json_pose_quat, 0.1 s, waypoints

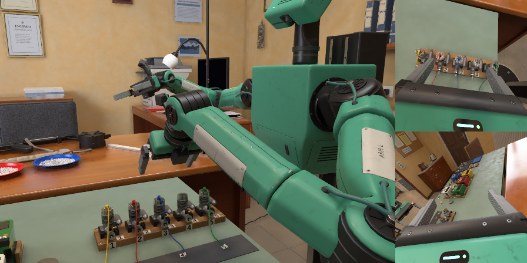R 553 -332 1086, 76 62 -19, 56 -77 -31, 110. L 487 95 939, 12 -67 -73, -98 -18 1, 110. Camera 606 817 1169, -26 -95 -20, -96 27 0
{"right": {"position": [0.553, -0.332, 1.086], "rotation": [0.306, -0.759, -0.141, -0.557], "gripper": 0.110}, "left": {"position": [0.487, 0.095, 0.939], "rotation": [0.238, 0.714, -0.595, 0.280], "gripper": 0.110}}

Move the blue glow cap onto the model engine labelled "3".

{"done": true}
